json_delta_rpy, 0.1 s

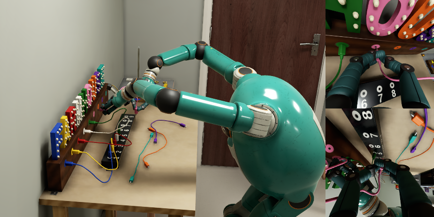R 568 -106 973, 27 66 -70, -96 13 -25, 0, tips 0 -7 144, 12 -4 141, -12 13 148. L 709 -82 974, 71 -36 -60, -19 -92 33, 0, tips 0 7 144, 12 3 142, -12 -13 147. Base. Camera 308 1719 1744, 7 -92 -39, -100 -9 3

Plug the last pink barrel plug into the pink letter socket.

{"right": {"position": {"x": 0.2, "y": 0.1, "z": -1.1}, "rotation": {"roll": 0.4, "pitch": -0.1, "yaw": 0.1}}, "left": {"position": {"x": 1.2, "y": -0.7, "z": -5.9}, "rotation": {"roll": -0.6, "pitch": -0.9, "yaw": -1.2}, "thumb": {"thumb_x": 0.0, "thumb_y": 1.3, "thumb_z": 0.9}, "middle": {"middle_x": 0.0, "middle_y": -1.0, "middle_z": 0.5}}}
